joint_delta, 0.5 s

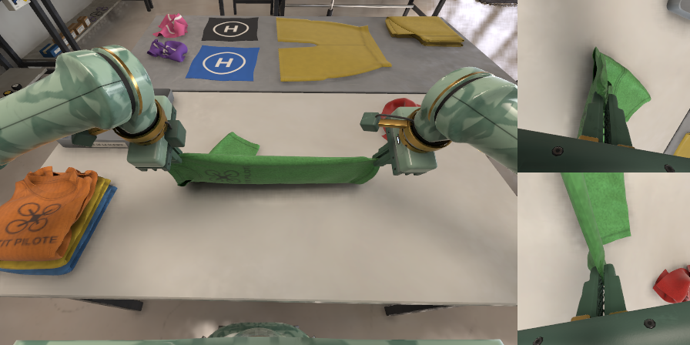R joints 56 55 -45 128 99 -122 8, 465 -263 141, 35 0 -94, 94 0 35, 4. L joints 78 43 -65 129 111 -130 34, 449 166 173, 33 0 -94, 94 1 33, 4. Torso joints 290. Base. Head 0 54. Camera 159 -1 516, 59 0 -81, 0 -100 0

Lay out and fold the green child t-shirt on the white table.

R440523490526476531499502 L430515481549468510529497 B500500500
